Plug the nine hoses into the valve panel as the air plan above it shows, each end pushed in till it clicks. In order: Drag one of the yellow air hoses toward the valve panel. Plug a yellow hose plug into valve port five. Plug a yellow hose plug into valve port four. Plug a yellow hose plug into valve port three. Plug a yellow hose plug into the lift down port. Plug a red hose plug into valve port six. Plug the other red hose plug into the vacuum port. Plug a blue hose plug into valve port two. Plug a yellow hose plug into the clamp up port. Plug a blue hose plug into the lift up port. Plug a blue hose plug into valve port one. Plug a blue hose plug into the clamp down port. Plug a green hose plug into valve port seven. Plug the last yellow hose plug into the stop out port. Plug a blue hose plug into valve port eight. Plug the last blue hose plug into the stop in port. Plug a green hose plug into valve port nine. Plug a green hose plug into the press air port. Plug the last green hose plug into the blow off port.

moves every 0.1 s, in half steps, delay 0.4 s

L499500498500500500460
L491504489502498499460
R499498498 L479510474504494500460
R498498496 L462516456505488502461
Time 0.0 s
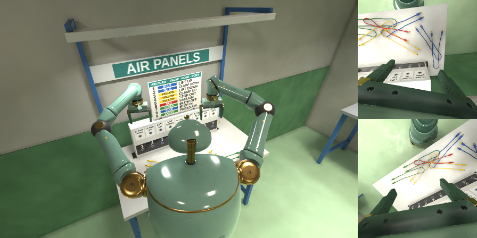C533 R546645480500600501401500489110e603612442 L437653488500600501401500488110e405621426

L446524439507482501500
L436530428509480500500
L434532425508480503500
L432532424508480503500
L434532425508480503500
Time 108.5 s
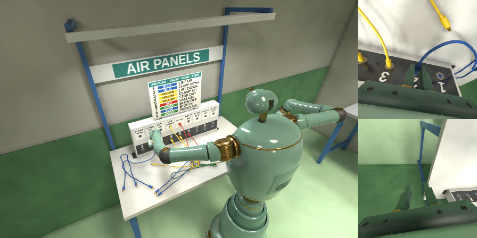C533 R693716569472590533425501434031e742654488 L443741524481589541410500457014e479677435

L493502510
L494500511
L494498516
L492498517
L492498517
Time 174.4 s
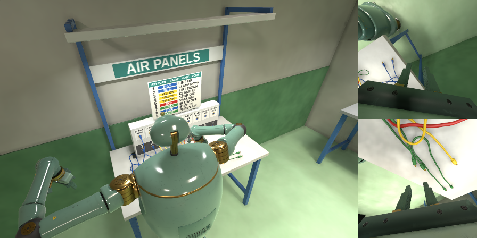C533 R545732492542590491522500598031e592674485 L350699404506598520403500526031e373654326

hold
R499524498
R502550499
R502554499
R500544500500500500500
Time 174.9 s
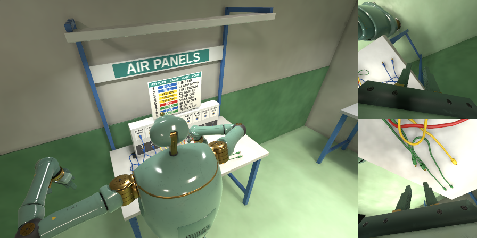C533 R545732492542590491521500598031e592674485 L350699404506598520403500526031e373654326

R499524498
hold
R500500500
hold
R500504500501500502490
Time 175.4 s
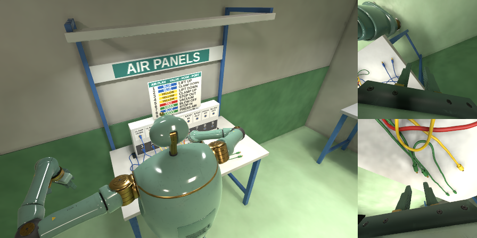C533 R545743492543590491521500598031e591680484 L350699404506598520403500526031e373654326

R502524499502500508500
R502544499503500516500
R502550499504500518500
R500548500503500516500
R500540500503500512500
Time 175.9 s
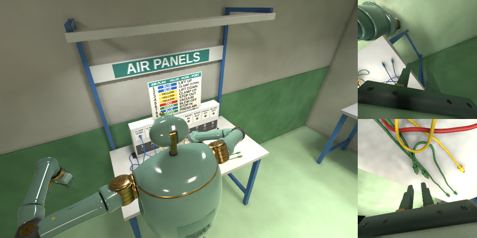C533 R545745492542591491521500598021e591681483 L350699404506598520403500526031e373654326

R500532500
R500530500
R499526498
R498514492
R498502486
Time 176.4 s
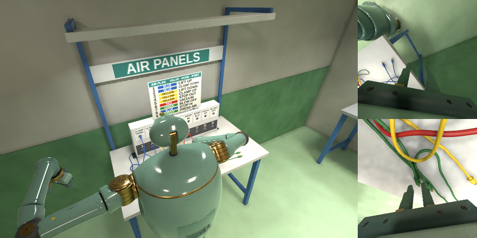C533 R545757492530595493521500598021e596686478 L350699404506598520403500526031e373654326

R497498484
R497500484
R499508487
R498512492
R500508496
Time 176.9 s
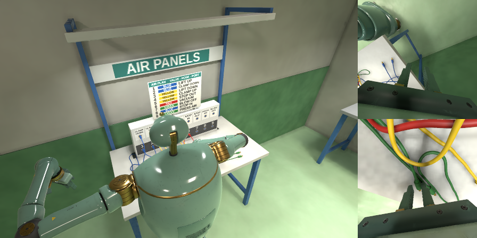C533 R545762490530595494521500598021e596688477 L350699404506598520403500526031e373654326

R500506496498500501500
hold
hold
hold
R500506496498500501479
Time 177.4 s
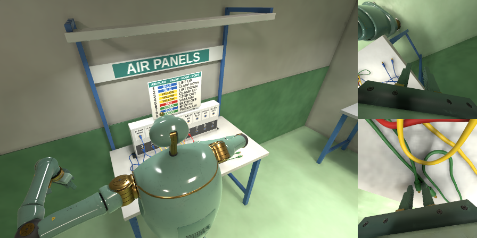C533 R544763488530595495521499598021e595689477 L350699404506598520403500526031e373654326

hold
hold
hold
R501490497
R501460497498504501500
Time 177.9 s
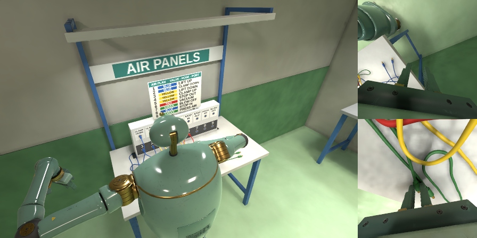C533 R544763488530595495521498598014e596689476 L350699404506598520403500526031e373654326

R500434500497518499500
R500424500498538496500
R500426500498552496500
R502434499498556496500
R502438499498554496500
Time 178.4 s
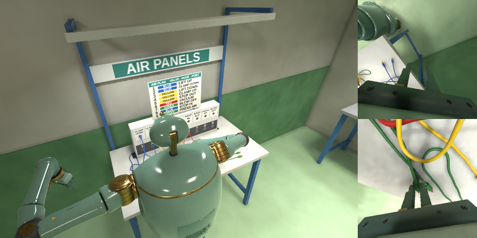C533 R544757487529596493524499597013e596687477 L350699404506598520403500526031e373655326

R500440500497554499500
R500440500497554499500
R501442502498554496500
R500446504498554496500
R502450508497554499500
